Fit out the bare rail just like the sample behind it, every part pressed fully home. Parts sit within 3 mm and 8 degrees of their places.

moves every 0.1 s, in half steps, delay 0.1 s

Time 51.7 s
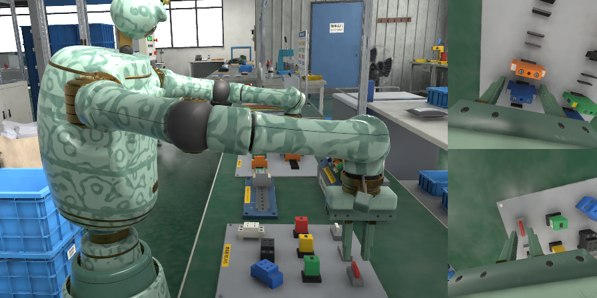C515 R556593407499600500400499509021e484529410 L564600606501600499400501508070e494539630

hold
hold
L498498499
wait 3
L499478502
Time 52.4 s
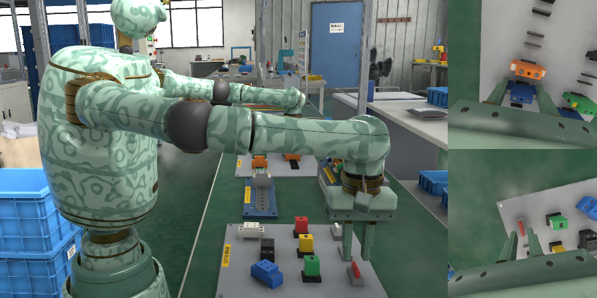C515 R556593407498600500400498509021e484529410 L564600606501600499400501508055e494539630

L497456496
L489434478
L479426455
L469440431
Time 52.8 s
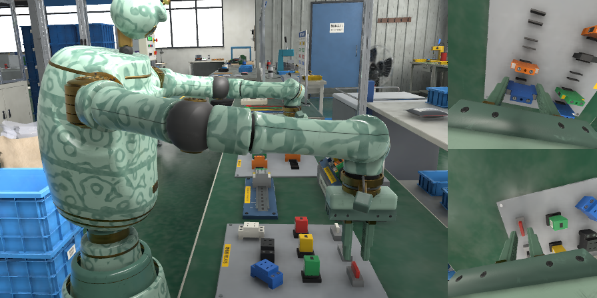C515 R556593407498600500400498509021e484529410 L561589602502600499400502508055e494534632

L460464410
L454486400
L453496397
L454498396
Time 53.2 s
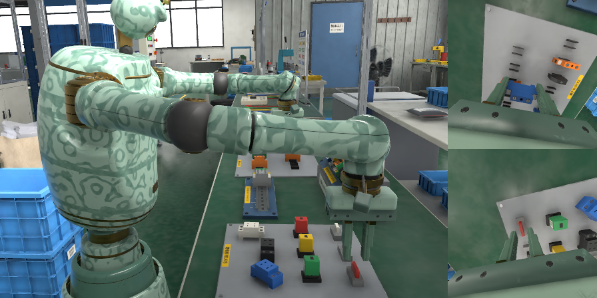C515 R556593407498600500400498509021e484529410 L553584583502600500400502508055e496532630

L454498396
L452498395
L453498397
L453496397
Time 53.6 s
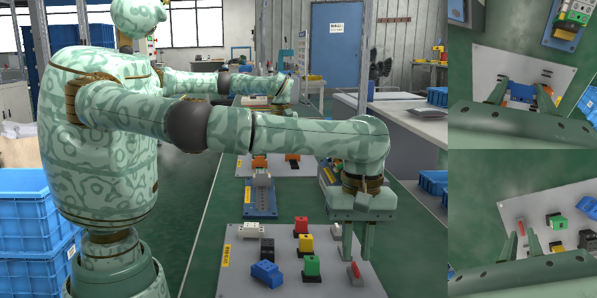C515 R556593407498600500400498509021e484529410 L543584562501600500400501508055e501531622

L454498400
L454498400
L455498398
L457496399
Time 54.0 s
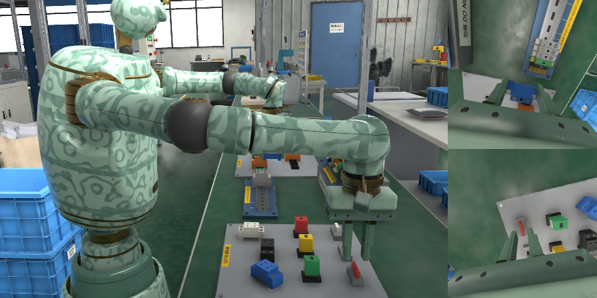C515 R556593407498600500400498509021e484529410 L534583541501600500400501508055e508529609

L456500401
L461502413
L468504433
L480506457
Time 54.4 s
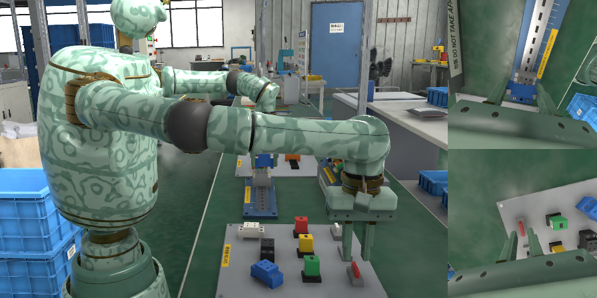C515 R556593407498600500400498509021e484529410 L526584523500600500400501508055e512528595

L491504479
L497502494
hold
hold
hold
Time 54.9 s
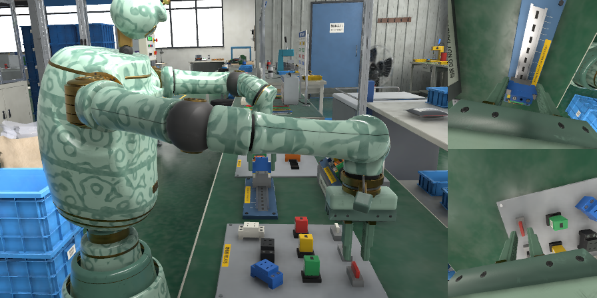C515 R556593407499600500400499509021e484529410 L524585520500600499400501508055e512529592

hold
L499514502
L499530502
L499544502
L499548502
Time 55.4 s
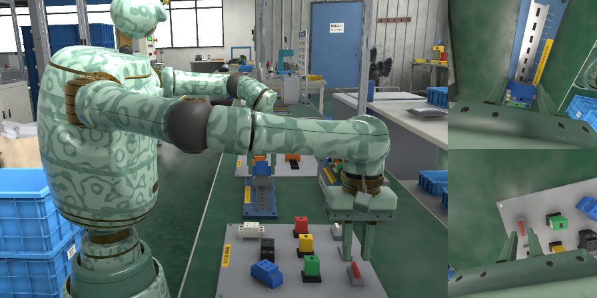C515 R556593407498600500400498509021e484529410 L525590520500600499400500508055e512533592

L499542502
L499530502
L499520502
L497518501
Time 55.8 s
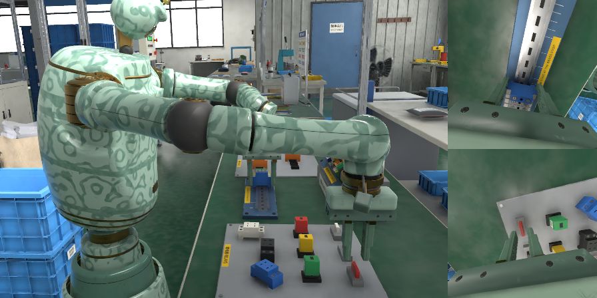C515 R556593407499600500400499508021e484529410 L525598520500600499400500508055e511537592

L497516501
L497518501
hold
hold
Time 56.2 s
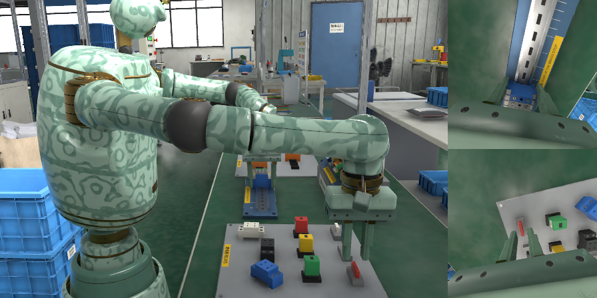C515 R555593407499600500400499508021e485529411 L525598520501600499400501508055e511538592

hold
R502516501 L498508499500500500515
R504532502 L498500499
R504536502498500499500
R499526502
